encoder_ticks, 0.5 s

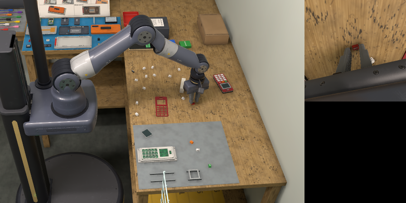R joints -7 64 59 0 57 80, 636 72 24, -1 0 -100, -96 -30 0, 20. Torso joints 535. Base. Camera 223 -1339 1410, 11 71 -70, 99 -11 4
1968,2775,2718,2051,2701,2954,20,535,0,0,2048

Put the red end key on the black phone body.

1969,2786,2718,2051,2693,2932,10,535,0,0,2048
